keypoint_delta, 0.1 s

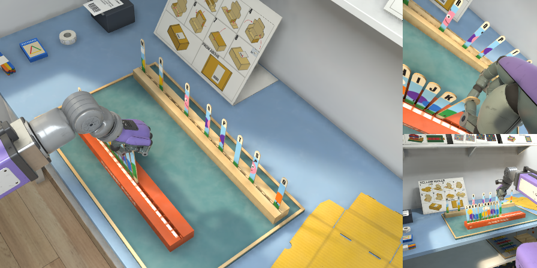R -127 941 724, -5 100 -4, 86 6 52, 0, tips 17 40 103, 20 51 102, 7 33 70, -8 28 64, -17 31 56. Base. Camera 1101, 3 77 64, 100 -4 0

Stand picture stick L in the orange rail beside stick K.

R500507500496499498503500502t503516489i503487489m500500501r500500500l501500501 B500500500
